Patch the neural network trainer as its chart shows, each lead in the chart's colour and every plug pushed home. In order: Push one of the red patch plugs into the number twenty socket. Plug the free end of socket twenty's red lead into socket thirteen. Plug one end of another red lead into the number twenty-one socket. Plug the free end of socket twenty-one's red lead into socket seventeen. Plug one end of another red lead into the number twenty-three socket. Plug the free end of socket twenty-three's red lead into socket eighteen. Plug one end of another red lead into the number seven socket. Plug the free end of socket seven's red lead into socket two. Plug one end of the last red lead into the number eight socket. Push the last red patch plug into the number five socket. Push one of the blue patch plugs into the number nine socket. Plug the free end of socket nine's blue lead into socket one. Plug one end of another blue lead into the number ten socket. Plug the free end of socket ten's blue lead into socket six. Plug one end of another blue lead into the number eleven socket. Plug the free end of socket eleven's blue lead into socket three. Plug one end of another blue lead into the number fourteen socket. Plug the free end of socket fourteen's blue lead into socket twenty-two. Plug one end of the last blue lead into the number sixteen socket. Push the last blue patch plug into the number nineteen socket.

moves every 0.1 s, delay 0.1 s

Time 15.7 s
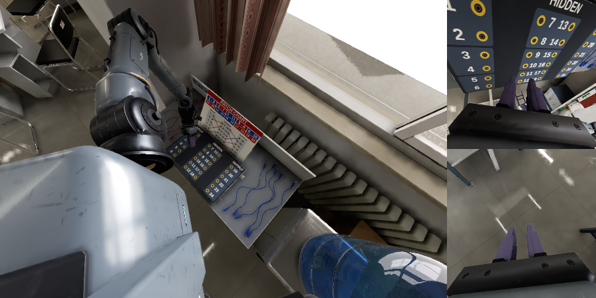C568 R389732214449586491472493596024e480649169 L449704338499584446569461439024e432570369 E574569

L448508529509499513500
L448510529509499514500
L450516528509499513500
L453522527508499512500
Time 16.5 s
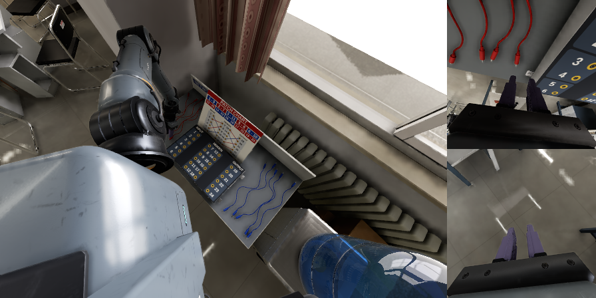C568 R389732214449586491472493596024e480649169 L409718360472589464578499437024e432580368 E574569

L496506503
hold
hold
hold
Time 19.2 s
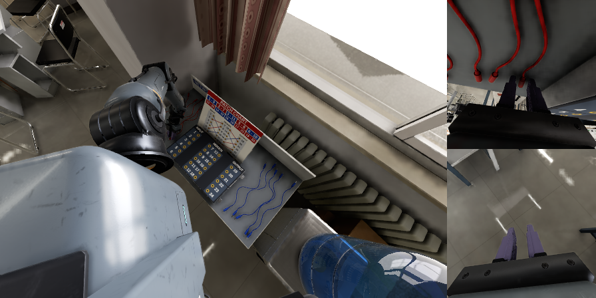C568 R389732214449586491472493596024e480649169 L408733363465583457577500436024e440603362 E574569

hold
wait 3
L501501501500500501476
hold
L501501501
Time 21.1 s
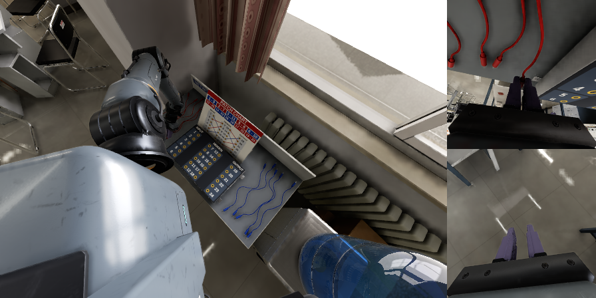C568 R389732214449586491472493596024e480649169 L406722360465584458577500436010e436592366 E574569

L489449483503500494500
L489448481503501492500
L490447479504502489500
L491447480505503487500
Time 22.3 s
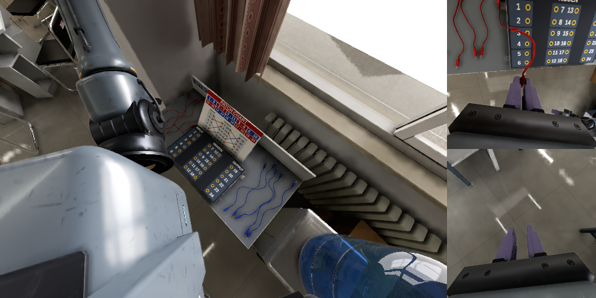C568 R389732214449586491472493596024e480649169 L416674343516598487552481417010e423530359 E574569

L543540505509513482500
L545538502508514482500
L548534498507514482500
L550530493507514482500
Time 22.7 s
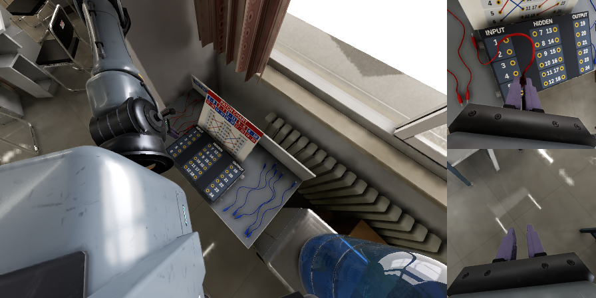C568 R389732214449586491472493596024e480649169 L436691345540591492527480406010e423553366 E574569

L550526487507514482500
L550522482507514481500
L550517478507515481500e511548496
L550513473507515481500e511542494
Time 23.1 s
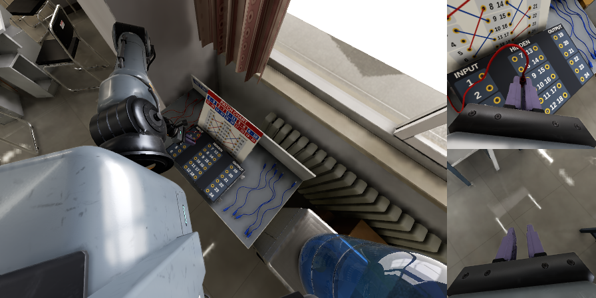C568 R389732214449586491472493596024e480649169 L458702338563577490500486401010e429577368 E574569

L547508468505513483500
L549505465504511485500
L547504464503509488500
L545503462502507492500
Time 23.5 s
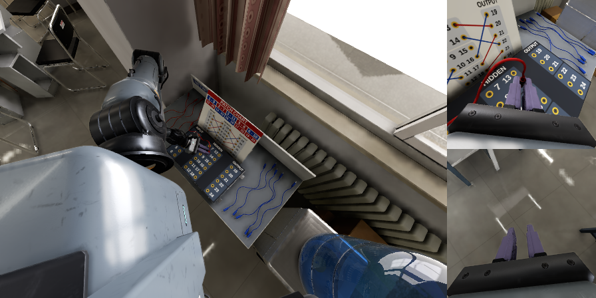C568 R389732214449586491472493596024e480649169 L480706324577561482479497402010e434594365 E574569

L544503460502504495500
L542504460501502497500
L534509466
L525513475e517521490
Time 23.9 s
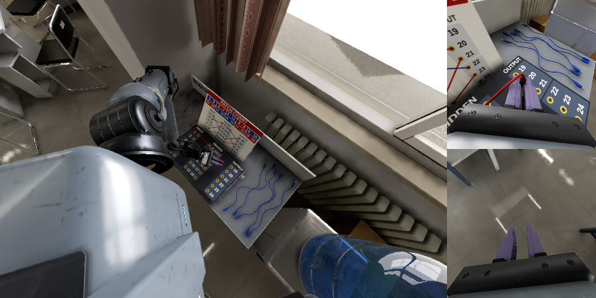C568 R389732214449586491472493596024e480649169 L499708306581555479474500403010e441605361 E574569

L513514486
L504513496
L499508500
hold
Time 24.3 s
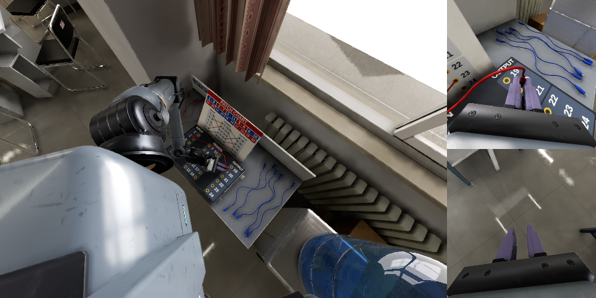C568 R389732214449586491472493596024e480649169 L504713301580555478474500403010e446613357 E574569

hold
hold
L500502501
L500504501
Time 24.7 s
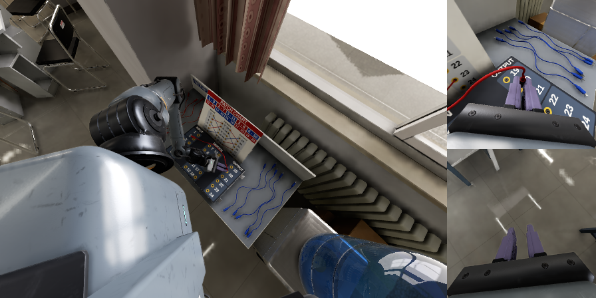C568 R389732214449586491472493596024e480649169 L504714301580556478474500403010e446613357 E574569

L500505500
L499505500
L499504500
L500504500
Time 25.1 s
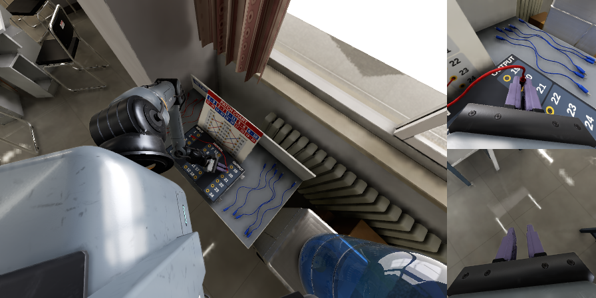C568 R389732214449586491472493596024e480649169 L503716301580556478474500403010e446615356 E574569

L501504500
L500503500
hold
hold
L499507501501500502500
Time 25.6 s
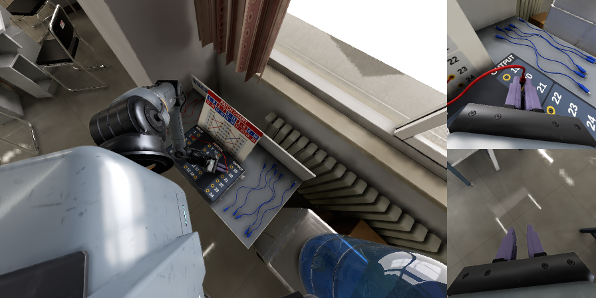C568 R389732214449586491472493596024e480649169 L504717301580555478474500403010e446616355 E574569

L498512500
L497513501501500503500
L497514501501500504500
L497514500
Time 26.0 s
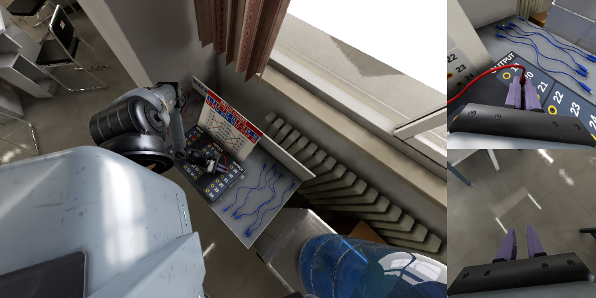C568 R389732214449586491472493596024e480649169 L504719301580555478474500403010e446617354 E574569

L496511500502500504500
hold
hold
hold
L498506501501500503500
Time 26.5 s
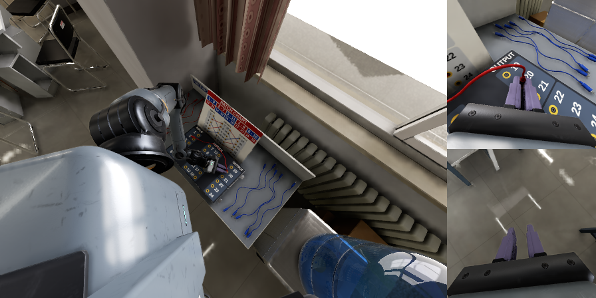C568 R389732214449586491472493596024e480649169 L504720301580555478474500404010e446618353 E574569

L499501501501500501514
L500500501
hold
hold
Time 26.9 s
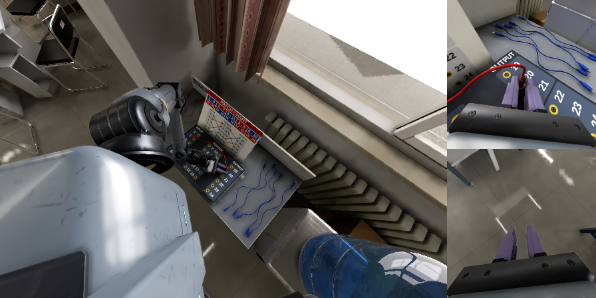C569 R389736212449586491471493595024e480654167 L503724300580555479474500403023e445622352 E574569

hold
hold
hold
L495496501
L489492503500500502500
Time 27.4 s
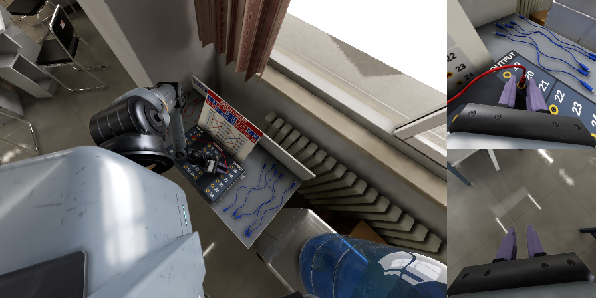C568 R389732214449586491472493596024e480649169 L504720301580556479474500404024e446617354 E574569

L482486505502500508500
L478479507504500513500
L476471508505500519500
L475464509505500523500
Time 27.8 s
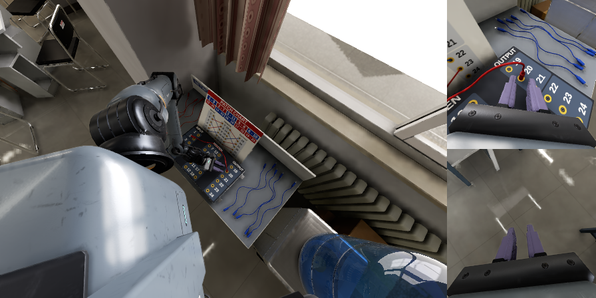C568 R389732214449586491472493596024e480649169 L496713303573565481474501403024e443608360 E574569

L473463517504502521500
L470468526502503518500
L471481531501503517500
L475493532501504519500
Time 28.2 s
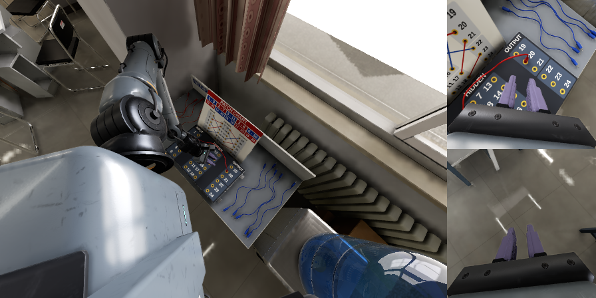C568 R389732214449586491472493596024e480649169 L484698311549586484472498404024e434580369 E574569

L478499531502505521500
L477501533503506521500
L475502536506506522500
L474502538508506524500
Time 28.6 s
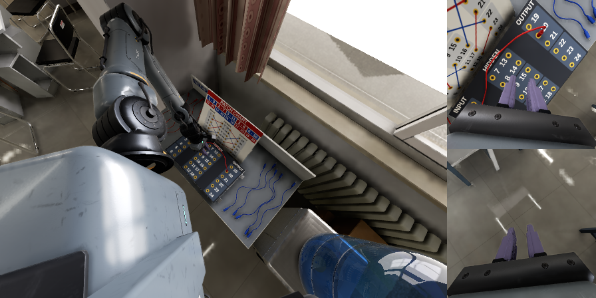C568 R389732214449586491472493596024e480649169 L475696323525596485467493406024e429567369 E574569

L474503540511507524500
L474505542513508524500
L472511542515509524500
L472517541516509522500
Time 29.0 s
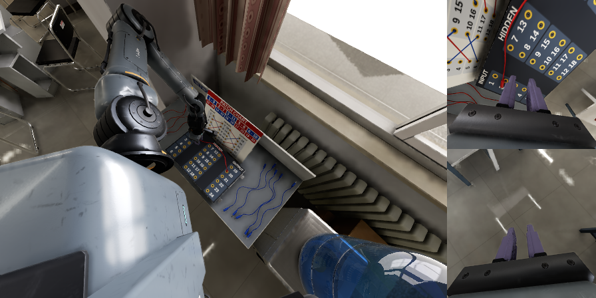C568 R389732214449586491472493596024e480649169 L462697342485599501459494409024e433570370 E574569

L475523534513507516500
L479525527509504510500e520522499
L485521518505502506500e513515499
L493514511502501502500e505508499
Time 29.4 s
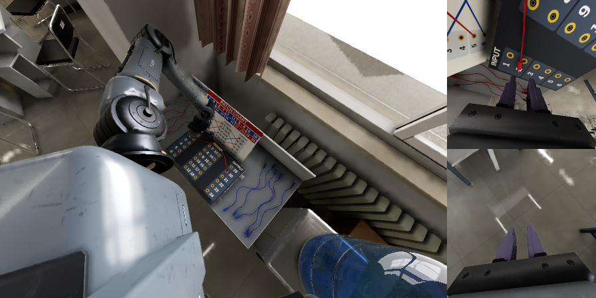C568 R389732214449586491472493596024e480649169 L450706357462590521450500413024e443582370 E574569

L495507504
hold
hold
L501505499501500501500
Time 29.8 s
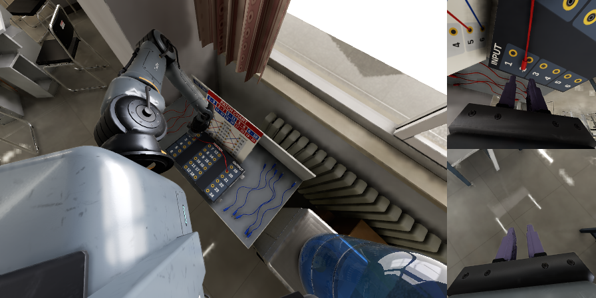C568 R389732214449586491472493596024e480649169 L448709360461589523449500414024e444584370 E574569

L501510499501500502500
L502514498502499504500
L501517498503498505500
L501517498503499505500
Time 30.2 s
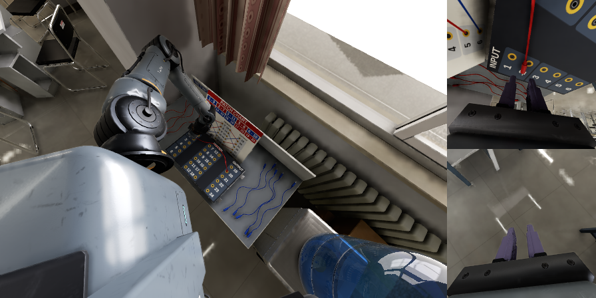C568 R389732214449586491472493596024e480649169 L449713360458587525450500413024e448589369 E574569

L501515499503499505500
L501512500502499503500
L501509500
L500506501500500501500
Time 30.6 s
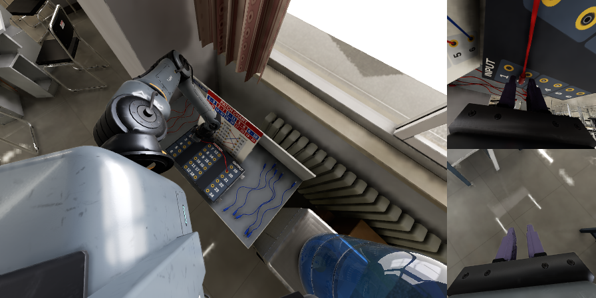C568 R389732214449586491472493596024e480649169 L449720359452583527452500412024e455598366 E574569

L500504500
hold
hold
L500501500500500499476
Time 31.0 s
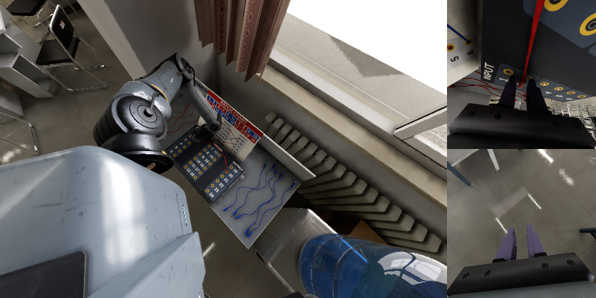C568 R389732214449586491472493596024e480649169 L449722359451583527452500412024e456599365 E574569

hold
L500501500500500500500
hold
hold
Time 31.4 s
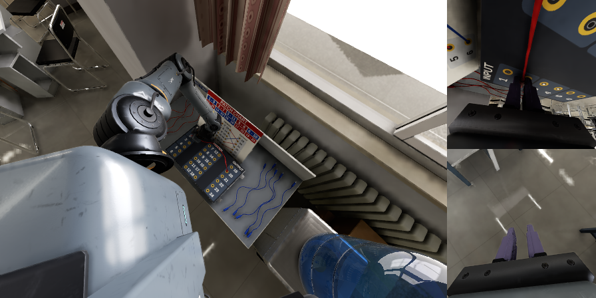C568 R389732214449586491472493596024e480649169 L449722359451583527452500413011e456599365 E574569

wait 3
L500495500
L501488499
L503476498499500498500
L505465497497500495500
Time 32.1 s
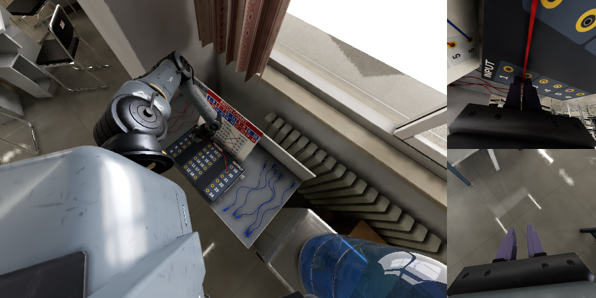C568 R389732214449586491472493596024e480649169 L449719359451583527452500413010e455597366 E574569

L507459496493500489500
L510457493490500483500
L514460491488500479500
L518464489486500476500
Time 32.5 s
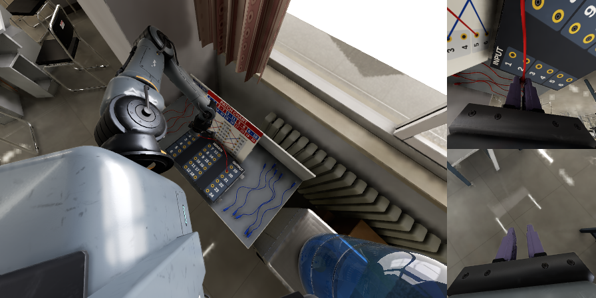C568 R389732214449586491472493596024e480649169 L453702357466592519451500413010e440578370 E574569

L523468486485500474500
L528471484485501473500e459457482
L533476481484501472500e468470483
L536481479484500472500
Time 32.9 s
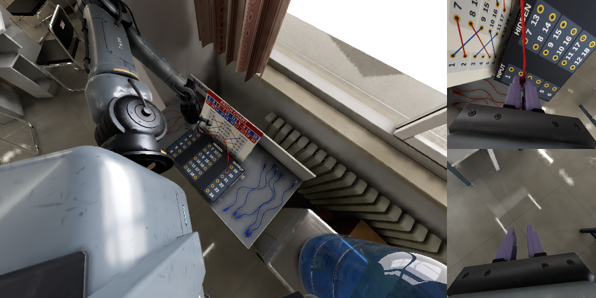C568 R389732214449586491472493596024e480650169 L462687351502600499451500413010e420555365 E574569

L537488477485500472500
L536496476485501472500
L532506476486501474500
L528514476486500475500
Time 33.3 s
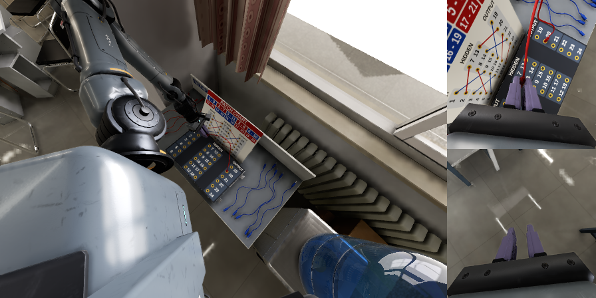C568 R389732214449586491472493596024e480649169 L478682341541588476450500413010e416552363 E574569

L523522479488500478500
L518529483490500482500
L514538486493500486500e544561507
L510545488495500490500e537566497
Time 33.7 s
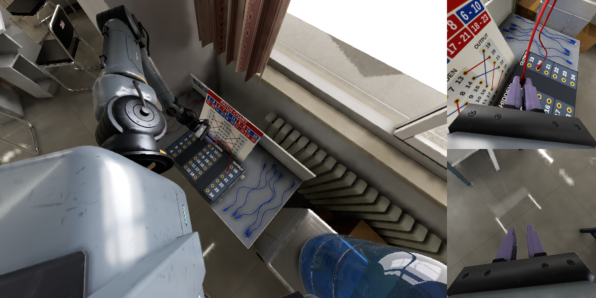C568 R389732214449586491472493596024e480649169 L488690332566564461450500413010e430571369 E574569

L506545490497500495500e526557491
L503540494e518544489
L501528498
L500517500
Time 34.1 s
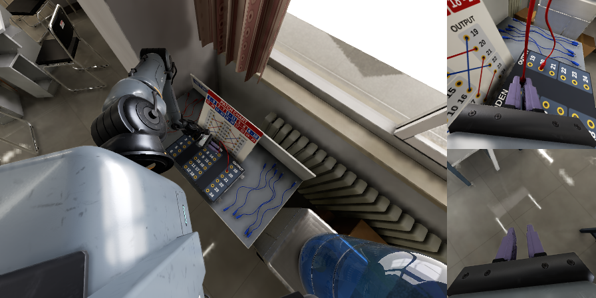C569 R389736212449586491471493595024e480654167 L491713326572555458450500413010e442600364 E574569

L500508501
hold
hold
L500500500
